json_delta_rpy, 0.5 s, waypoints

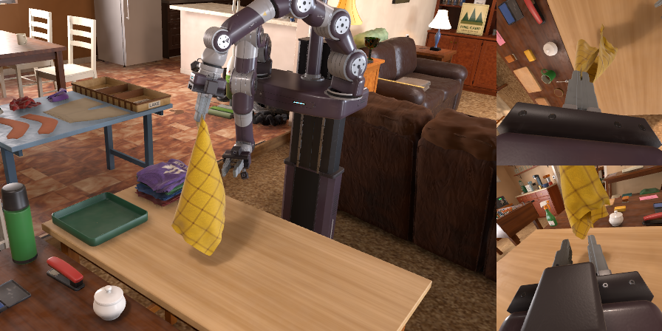R 366 -57 1024, 92 39 -9, 39 -92 -8, 30. L 567 -17 1279, 23 -9 -97, -83 51 -24, 2. Base. Camera 1546 858 1711, -75 -53 -40, -60 80 5

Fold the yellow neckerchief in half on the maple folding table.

{"right": {"position": {"x": 0.0, "y": -0.2, "z": 0.0}}, "left": {"position": {"x": 0.0, "y": 0.0, "z": 0.1}, "rotation": {"roll": 0.0, "pitch": 0.0, "yaw": 0.1}, "grip": 0.00}}
